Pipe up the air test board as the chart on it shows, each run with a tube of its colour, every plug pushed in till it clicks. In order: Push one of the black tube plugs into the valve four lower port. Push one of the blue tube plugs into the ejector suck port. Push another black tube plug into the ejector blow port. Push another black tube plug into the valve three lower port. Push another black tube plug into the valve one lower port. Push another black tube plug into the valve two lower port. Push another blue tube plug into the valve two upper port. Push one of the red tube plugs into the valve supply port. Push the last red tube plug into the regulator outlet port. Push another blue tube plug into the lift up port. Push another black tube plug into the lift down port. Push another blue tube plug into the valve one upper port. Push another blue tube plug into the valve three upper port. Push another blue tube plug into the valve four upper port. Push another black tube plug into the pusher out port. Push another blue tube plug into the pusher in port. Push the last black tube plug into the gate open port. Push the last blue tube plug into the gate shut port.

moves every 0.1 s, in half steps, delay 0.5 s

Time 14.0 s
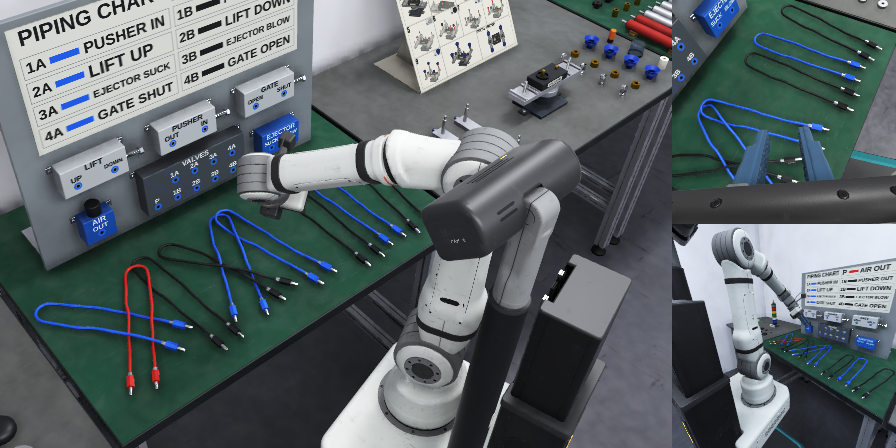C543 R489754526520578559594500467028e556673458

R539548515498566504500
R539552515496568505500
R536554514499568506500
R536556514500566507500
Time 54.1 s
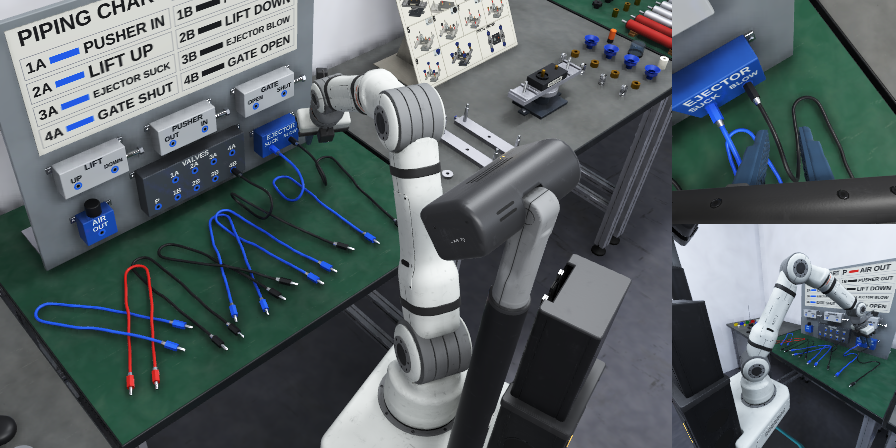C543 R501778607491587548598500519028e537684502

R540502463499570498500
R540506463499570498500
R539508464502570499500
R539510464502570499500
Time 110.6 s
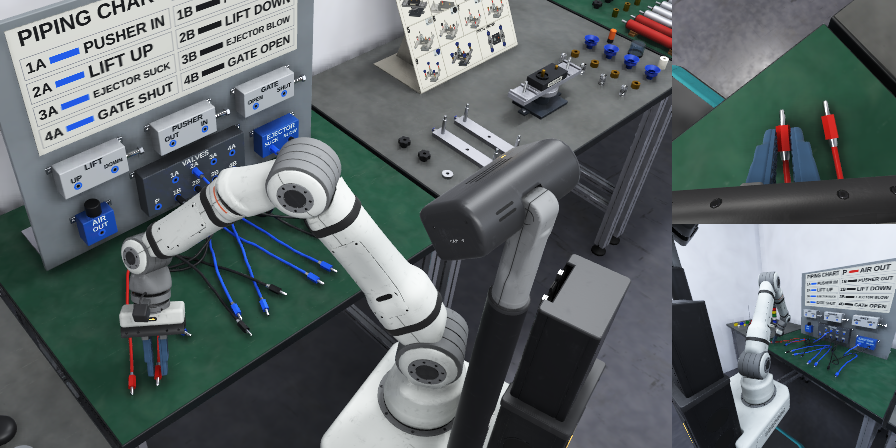C543 R432802462506588453401500488013e497692473

R501464584500570500500
R499468585501570502500
R501476584501570502500
R499484585500570500500
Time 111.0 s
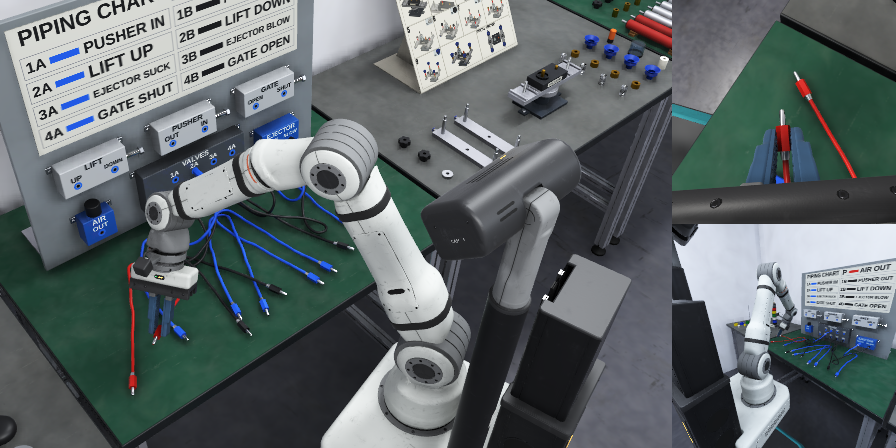C543 R432788476486587454404499528013e509685476

R501492584500570500500
R502498585500570500500
R502506585501570502500
R502512585503570501500
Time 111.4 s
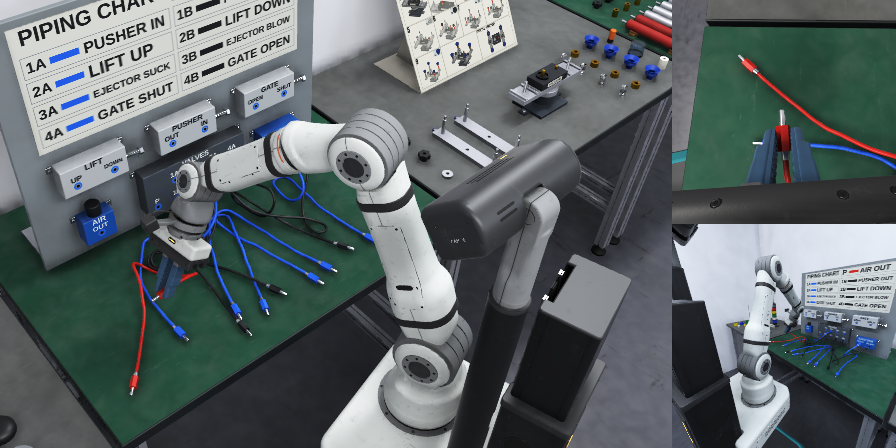C543 R431781493465587465429500570013e520680477

R502520585502570499500
R502524585500570500500
R500526582501568502500
R498524579503564501500
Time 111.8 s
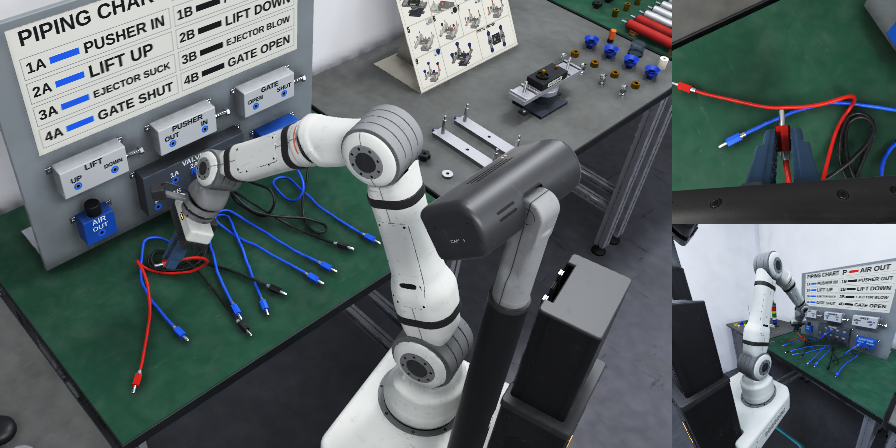C543 R432779511453587485472501596013e525679478

R494526577503562501500
R482530577500558500500
R474532576500556500500
R469530565502546499500
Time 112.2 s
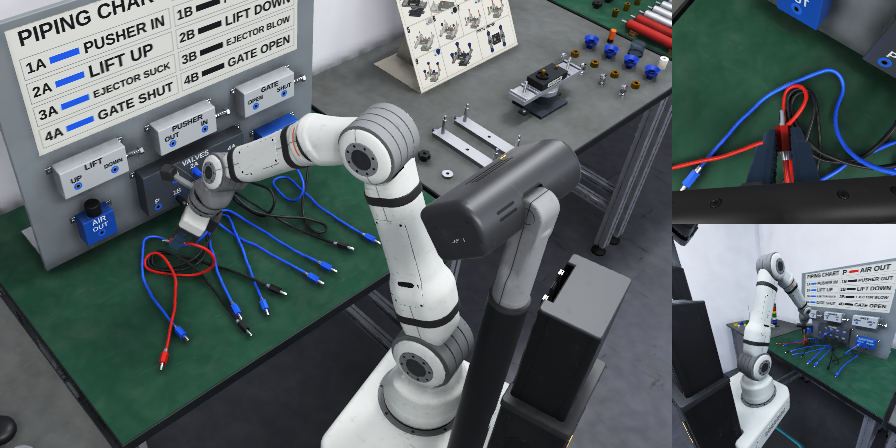C543 R432784528452587510521501598013e524679480

R469524547502532499500
R479514526502518499500
hold
hold
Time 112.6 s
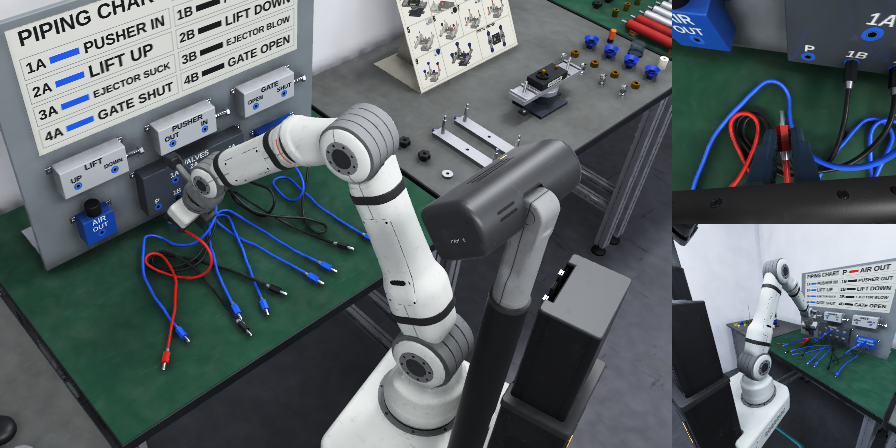C543 R429789544460587529560501580013e517683484

hold
hold
hold
hold
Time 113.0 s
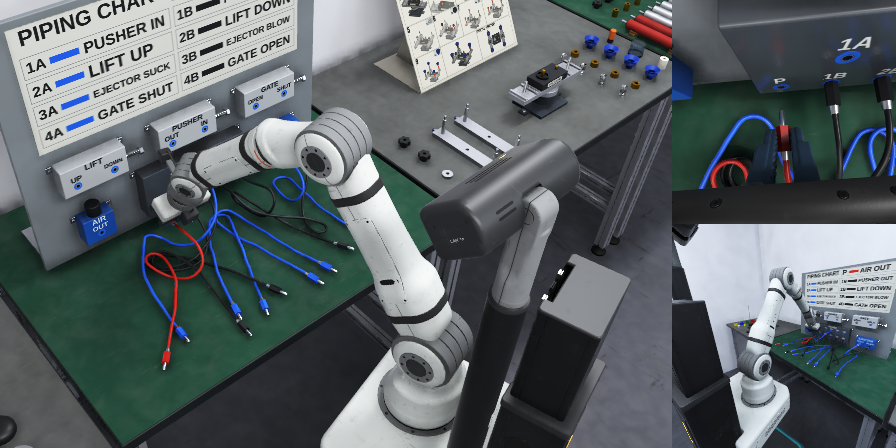C543 R424793553467587537575500566013e507689490

hold
R498498501
R496498505
R494498509501500502500
R492498510
R492498510
R494498509
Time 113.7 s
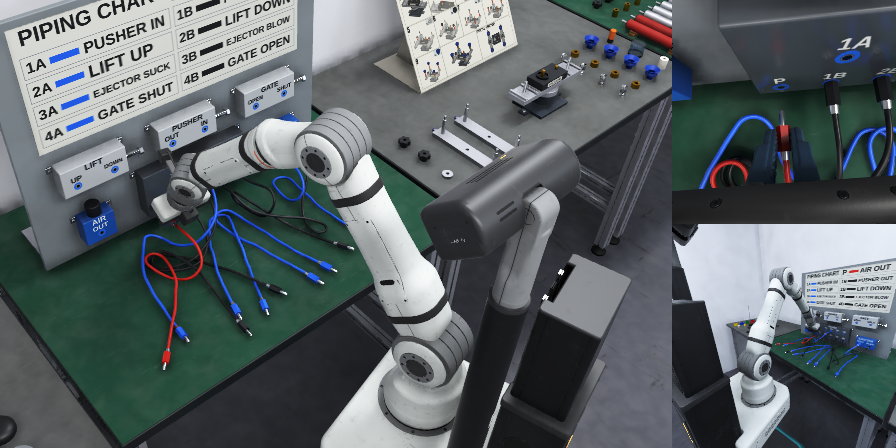C543 R424793553467587538575500566013e507689490

R494498509
R492498510
R491500508
R491502508
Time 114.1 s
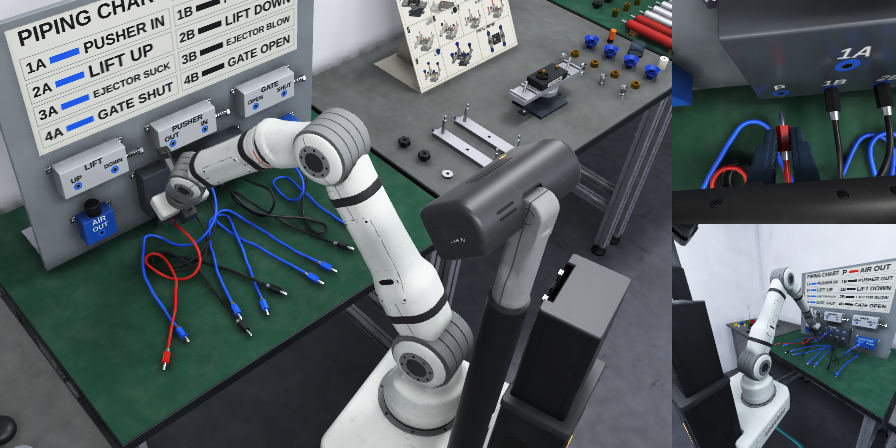C543 R423793554467586538575500566013e507690490

R491500508
R492498510
R494498509
R491500508
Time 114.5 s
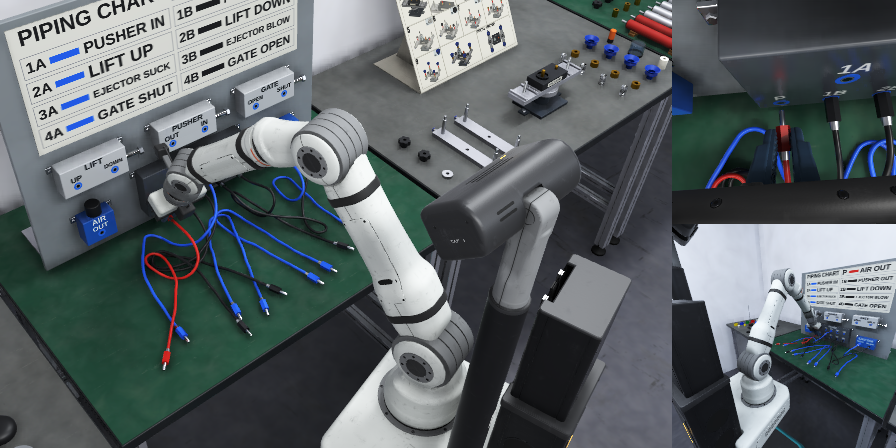C543 R422793556467586538575500566013e506691491

R491500511
R489500512501498502500
R489500512
R487500513
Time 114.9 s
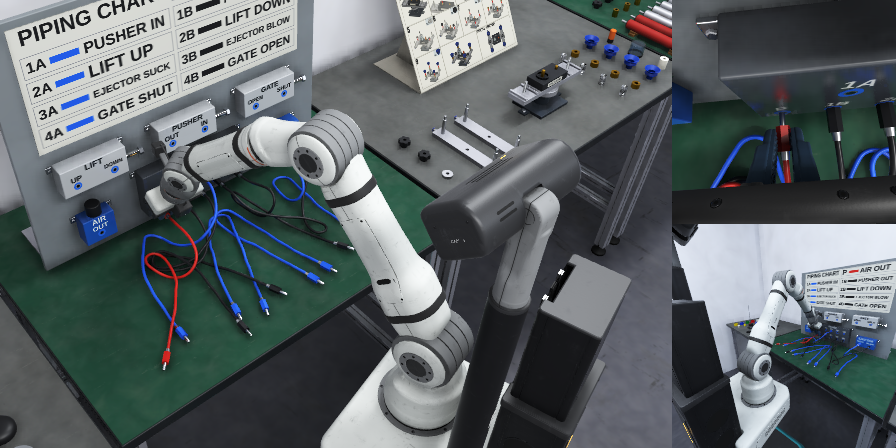C543 R420793558467586538575500566013e504692493

R486500515
R483500518
R485500517
R482500520
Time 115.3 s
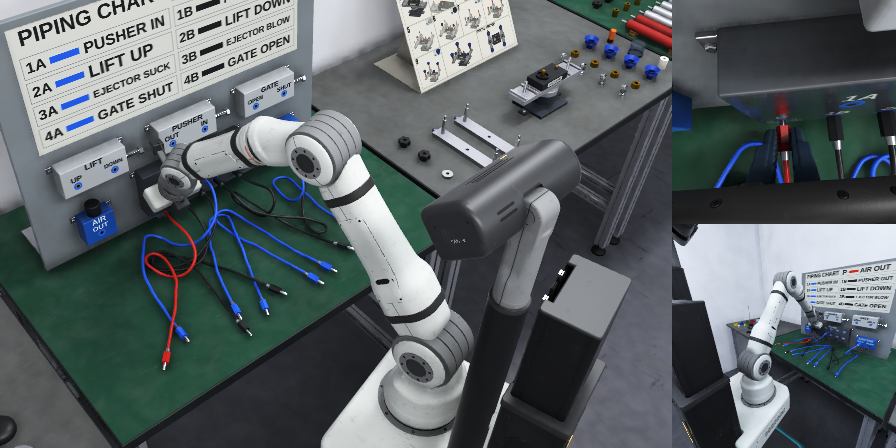C543 R419793559467587537575500566013e503693494

R497504502500500500500
R497502502502500503500
hold
hold
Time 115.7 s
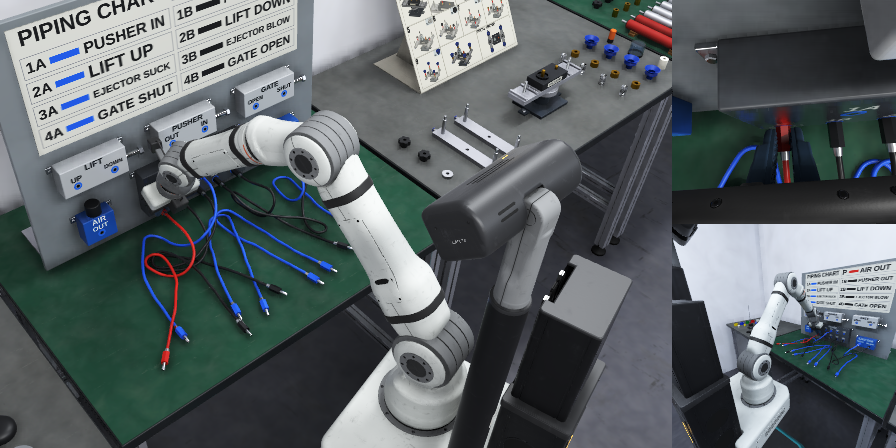C543 R418793560467587537575500567013e502694494

hold
hold
R497500502501500502500
hold
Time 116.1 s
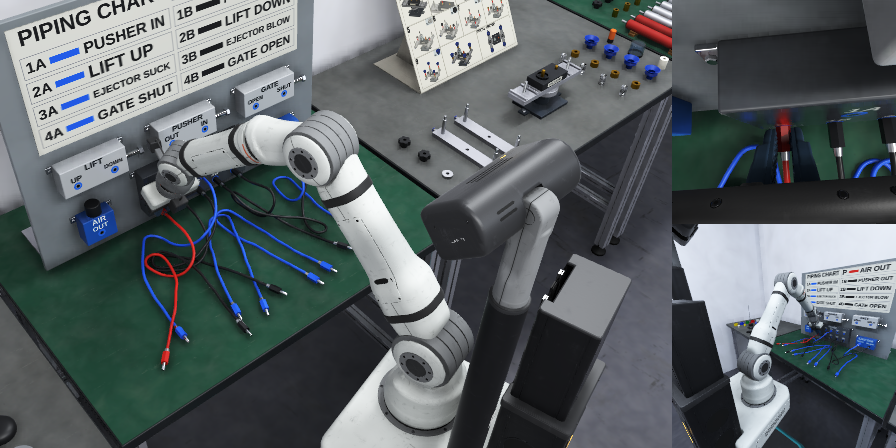C543 R418793560467587537575500567013e503694494

hold
R500500500500500500500
hold
hold
hold
R500500500500500500515
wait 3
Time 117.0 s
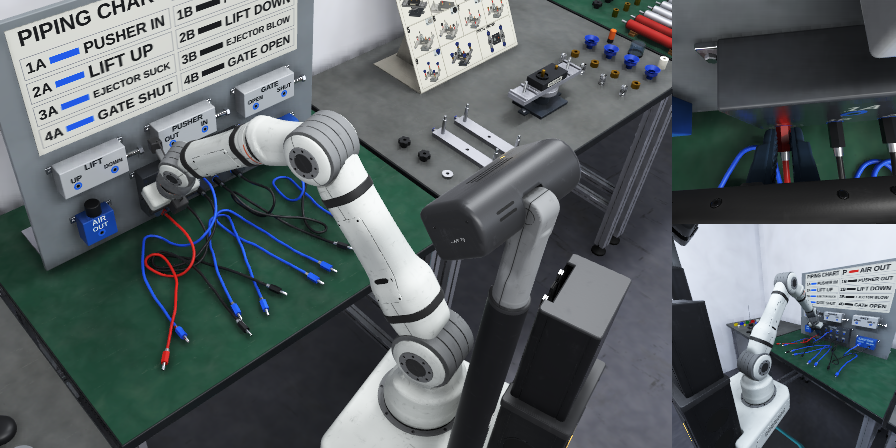C543 R418793560467587537575500566013e503694494

hold
R507484493501500502500
R517464482501498502500
R526446453501484502500
R532444425500466500500
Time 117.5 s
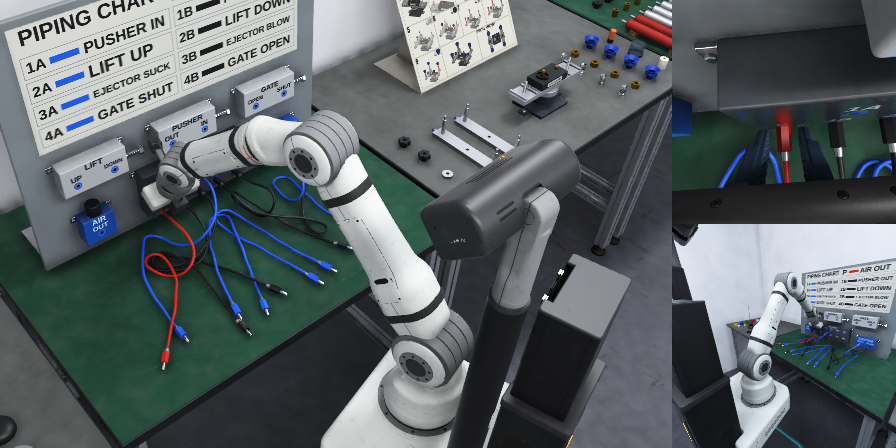C543 R418793560467587537575500566028e503694494

R529452411500450500500
R519468407500440500500
R513482409499434498500
R512486410499432498500
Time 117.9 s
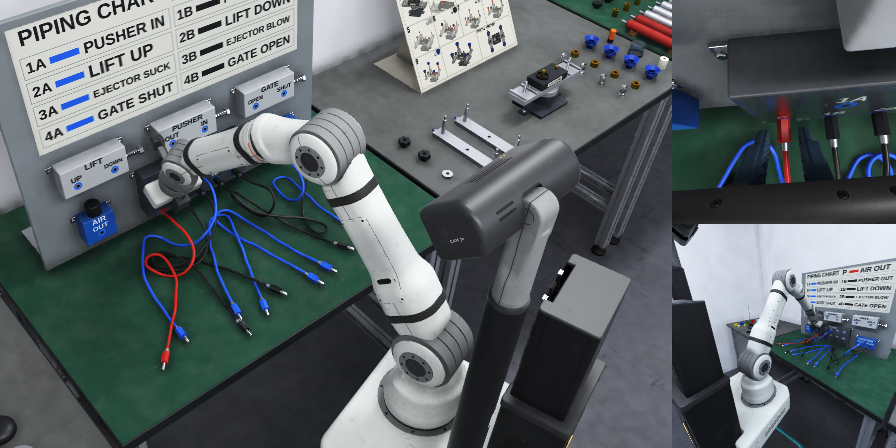C543 R420788558466586537574500568028e505692492

R510488411500432500500
R508492412498430501500
R508496415497430499500
R506498419498432501500
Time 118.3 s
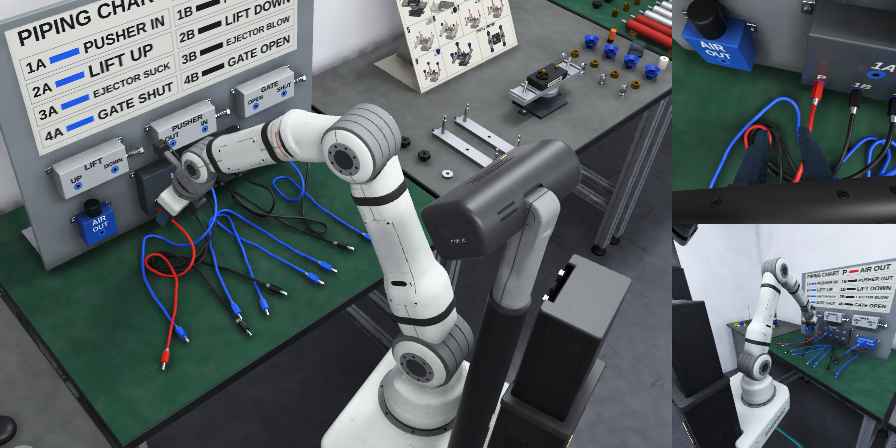C543 R425780540455586523545500589028e517683484

R504504420500432500500
R502508421500432500500
R502514424499432498500
R500518428497432499500
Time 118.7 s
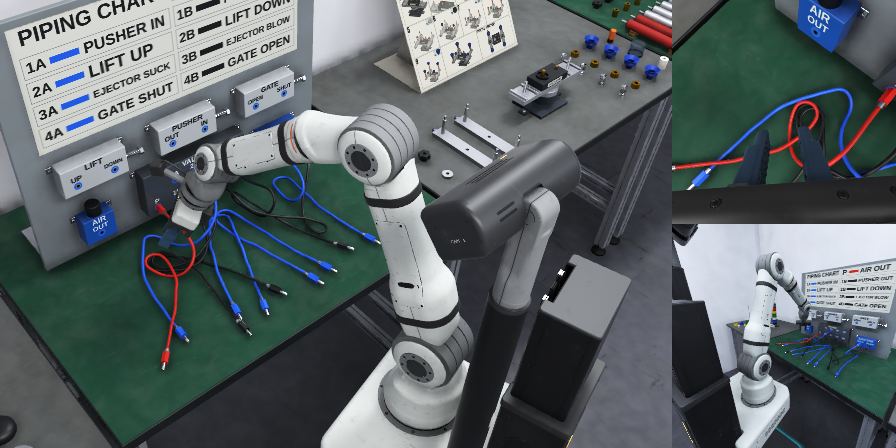C543 R428778522449586499498500600028e523679479

R497524432497432499500
R496528433500434500500
R494530434500434500500
R495532436500434500500
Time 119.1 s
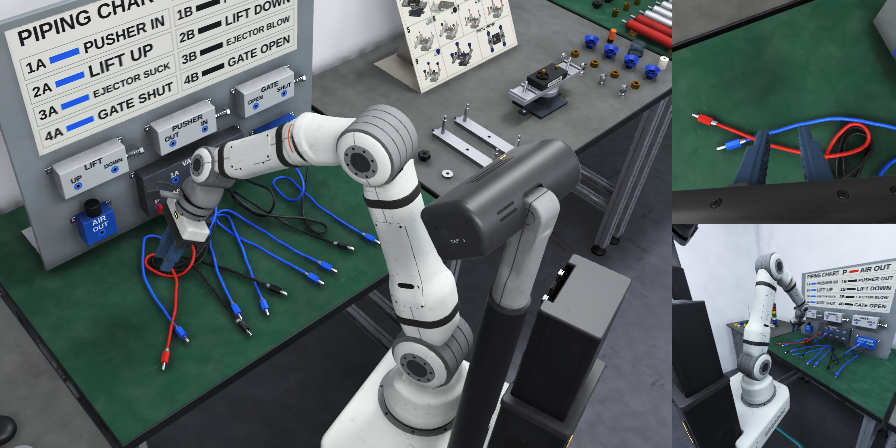C543 R429779506455586476452499588028e523679479

R495538436499434498500
R495542436500434500500
R496540447498446501500
R498534465498462501500
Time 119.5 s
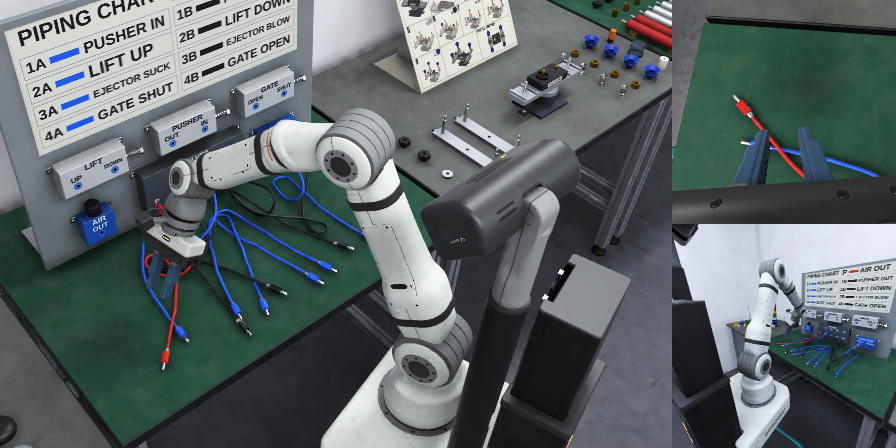C543 R428784491472586458417500556028e515683480

R500522483500480500500
R500508493
hold
R500498500
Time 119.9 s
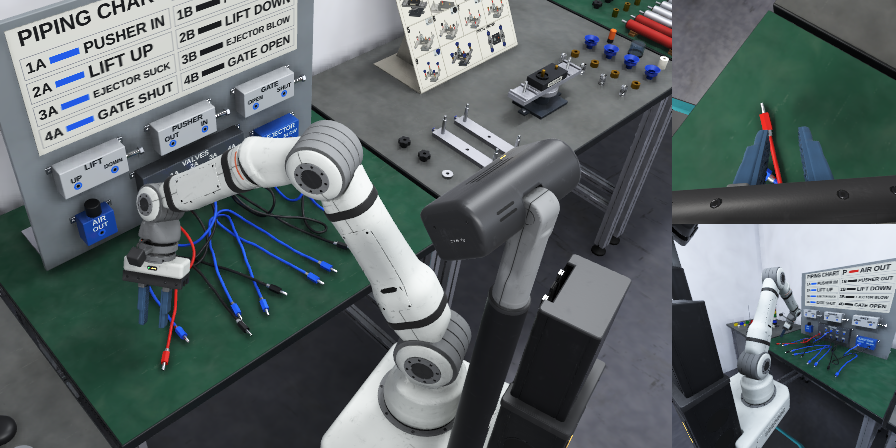C543 R427792478494586450401500512028e504688480

hold
R509506496
R519514492
R525524488
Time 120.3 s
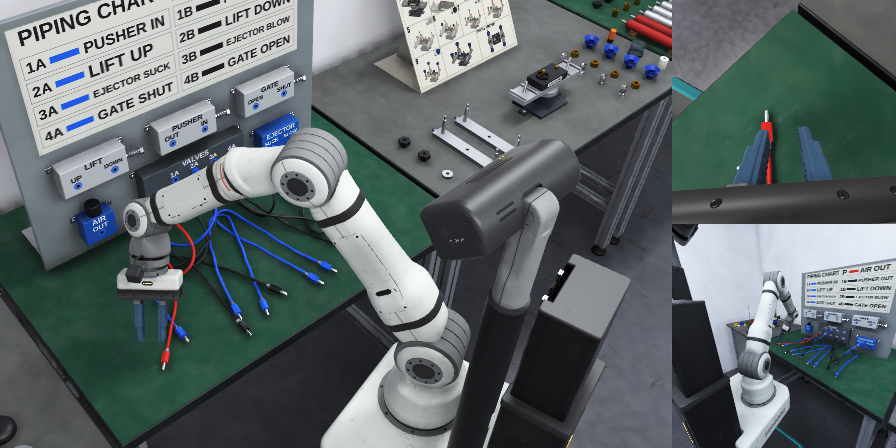C543 R427795475500586449400500499028e498692479

R524530486503502501500
R519536489
R511538495
R504534499
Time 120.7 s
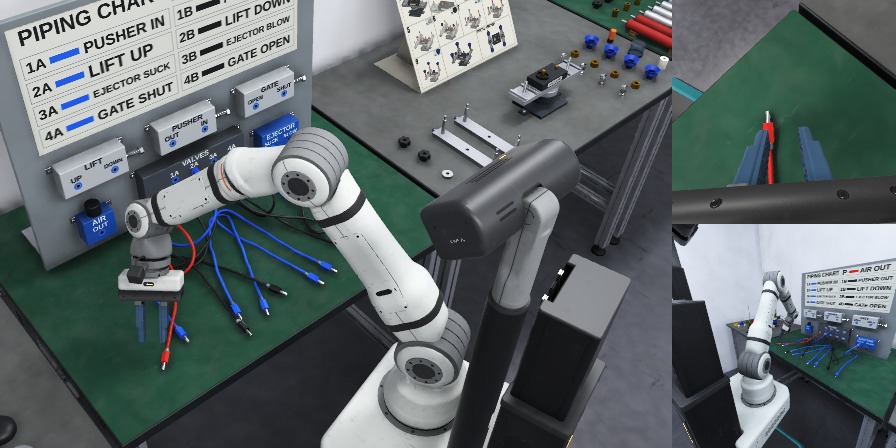C543 R428796475500586449400500499028e499691479

R500524500
R500510500
R500504500
hold
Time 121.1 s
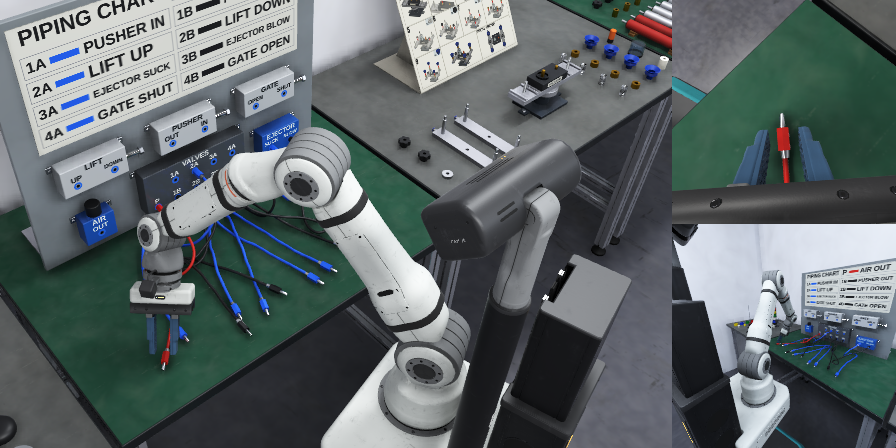C543 R433803472499587450400500500028e499691478

hold
R500502500502500499472
hold
R500502500500500500500
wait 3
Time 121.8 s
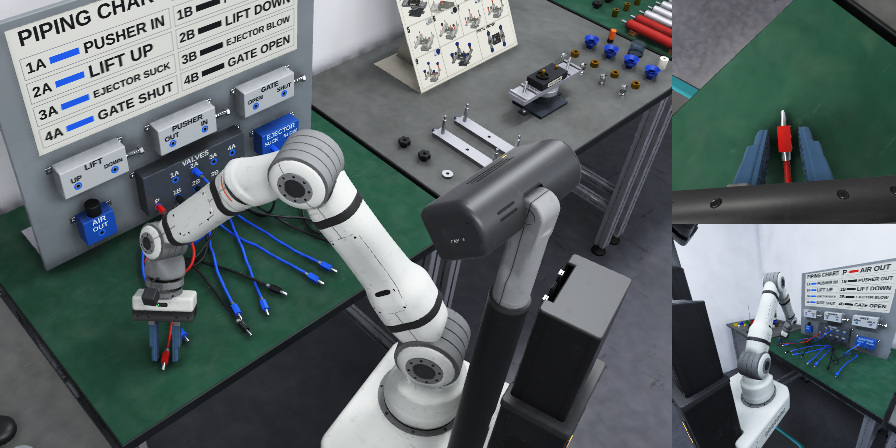C543 R433807472500587450400500500028e497693479

hold
R502500499
R502490499
R502468499
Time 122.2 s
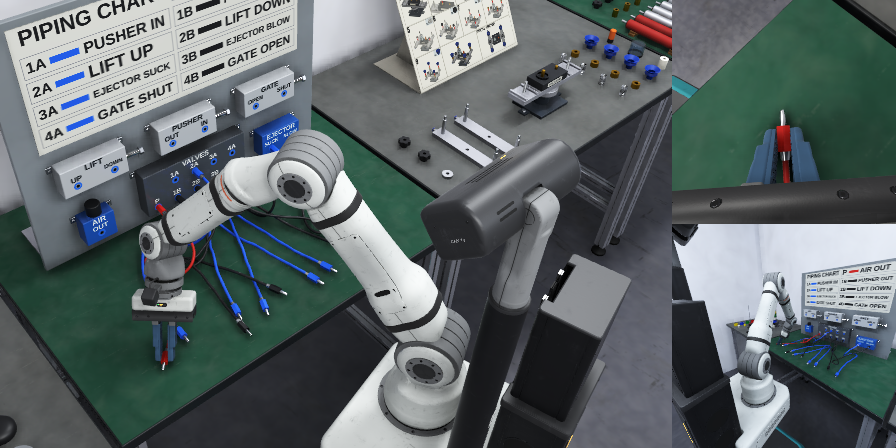C543 R433807472500587450400500500012e497693479

R496442505500508500500
R486424522500528500500
R480422538500548500500
R476434547500562500500
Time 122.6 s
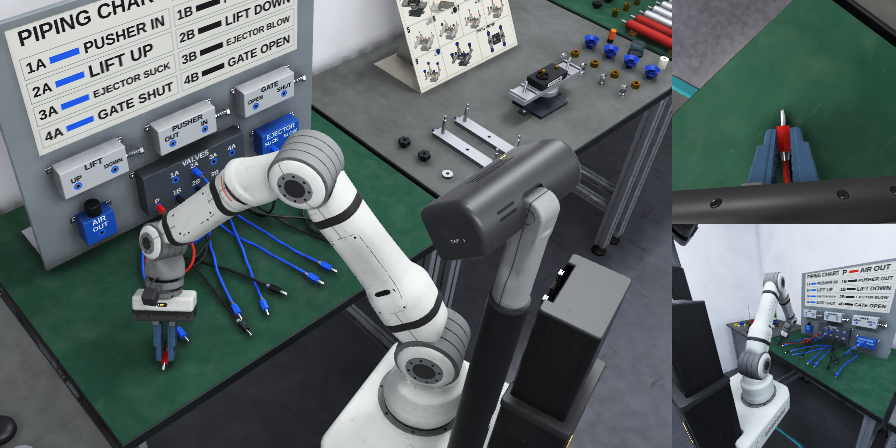C543 R433807472500587451400500500011e497693479

R473450550500566500500
R471460551500566500500
R471462551500566500500
R473466550500566500500
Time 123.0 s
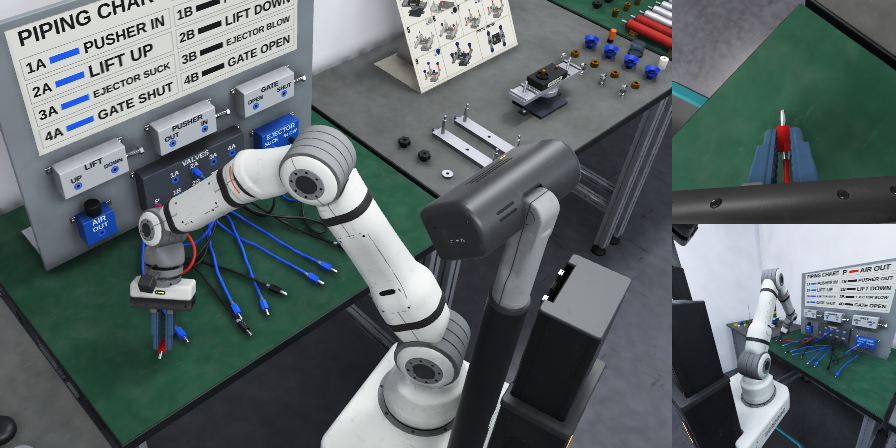C543 R432797474496587451400500509011e503689478

R473472550500566500500
R473482552501568502500
R473488552501568502500
R474496551500566500500
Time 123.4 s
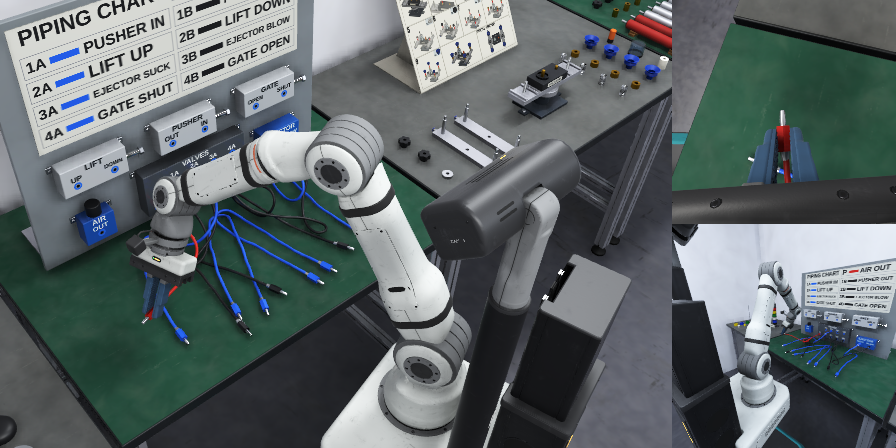C543 R426785484475587457414500551011e512684478

R473502550502566499500
R474510551502566499500
R474514551501566502500
R474520551500566500500
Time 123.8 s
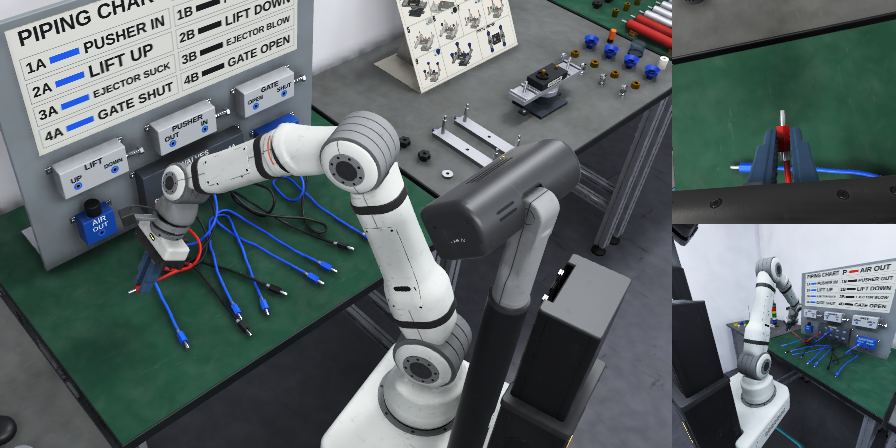C543 R421780494458587474447500585011e517681476

R473522550500566500500
R471524551500564500500
R469526555501564502500
R460530563501564502500
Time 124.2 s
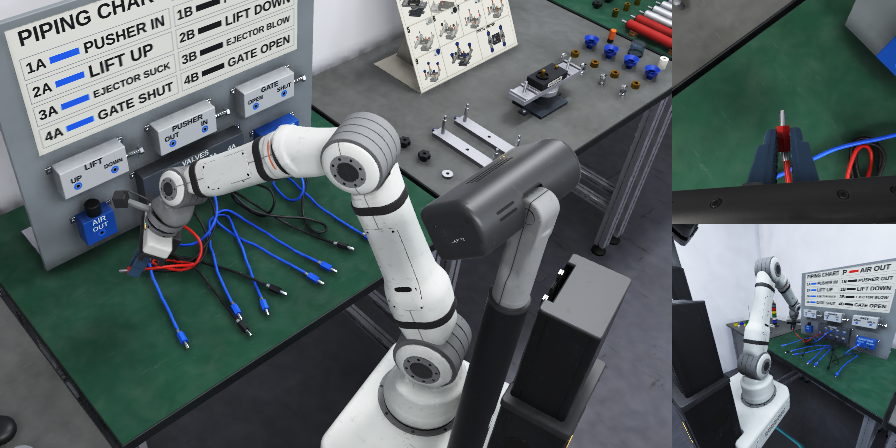C543 R415780505451587496492500600011e517681476

R456532566501562502500
R460530559500546500500
R470520542500530500500
R486508522
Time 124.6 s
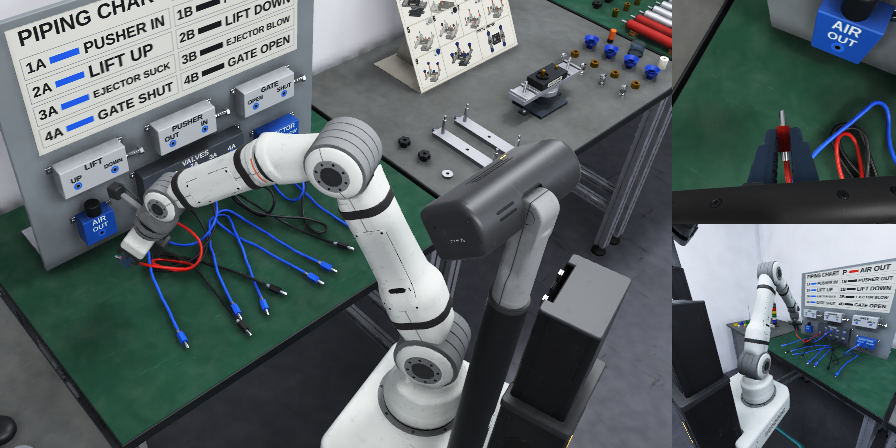C543 R409784515454587518537500593011e510684477

R496502508
hold
hold
hold
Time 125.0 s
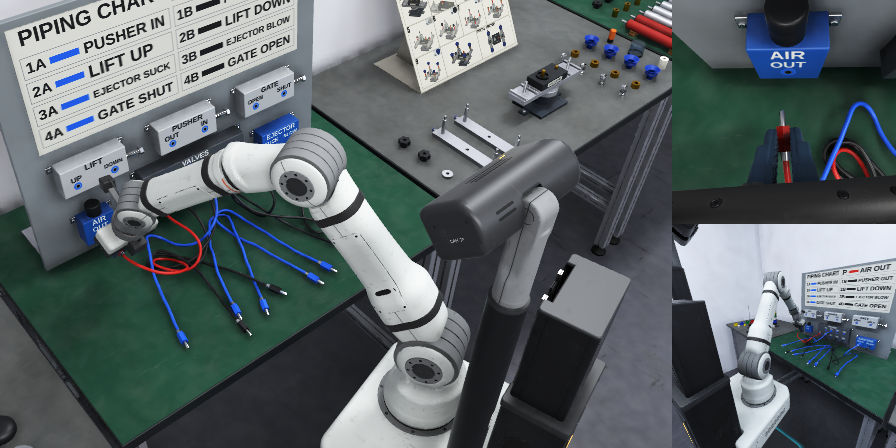C543 R401791528465587534570500571011e497693480

hold
hold
hold
R499500503
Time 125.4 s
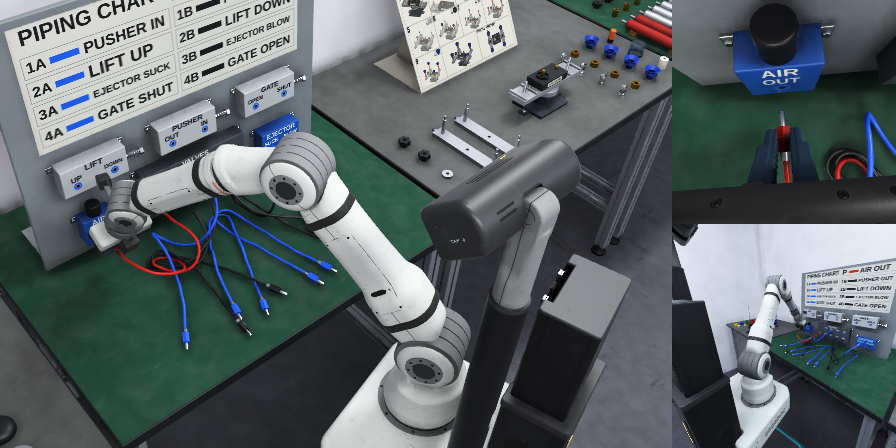C543 R399792530467587537574500567011e494695481

R497498507
R494498509
R492498510
R492500510
R493500512
R494498509500502500500
R494498509
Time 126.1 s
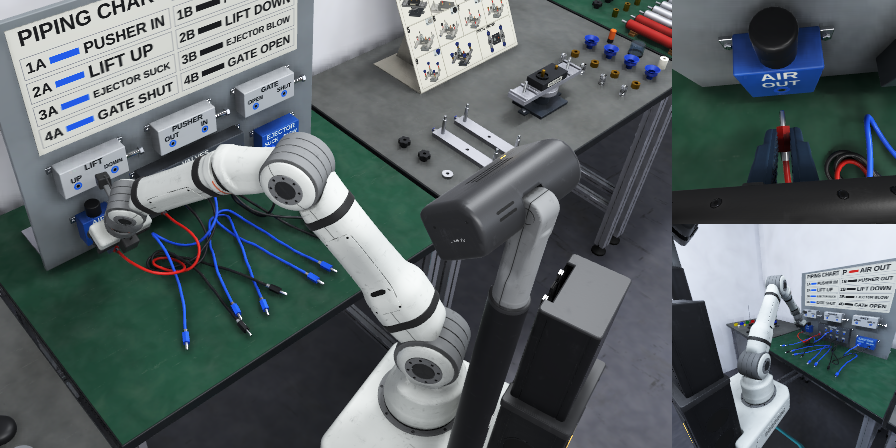C543 R398792531467587537574500567011e494696482

R493500507
R492500510
R492500510
R492498510
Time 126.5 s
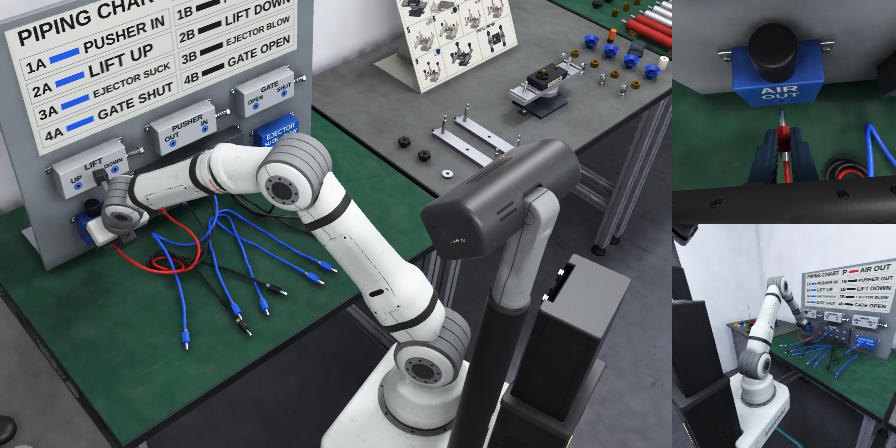C543 R397792533467587537574500567011e493697483

R491500508
R492500510
R491500511
R491500511
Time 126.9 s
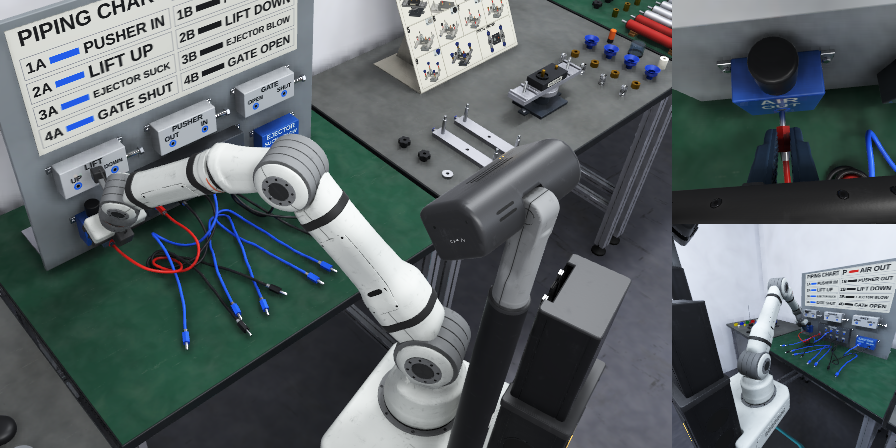C543 R395792535467587537575500566011e491698484

R491500511
R488502515
R487502516
R483502518
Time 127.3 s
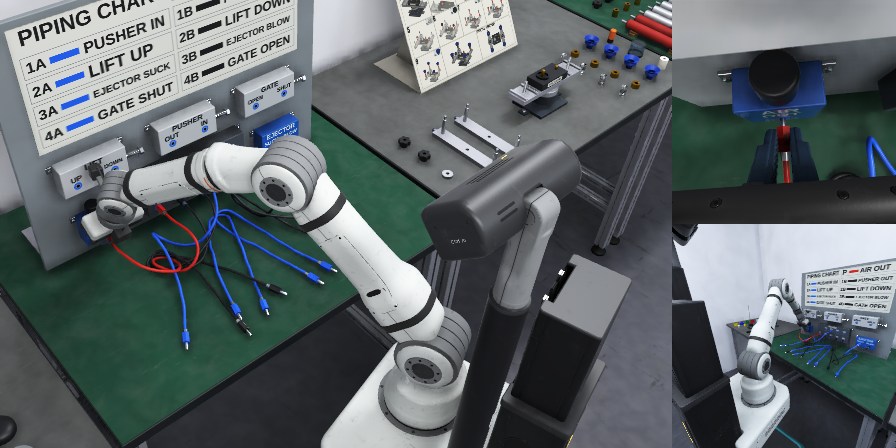C543 R394791537467587537575500566011e490699485

R485502517
R483502521
R497502502501500502500
hold
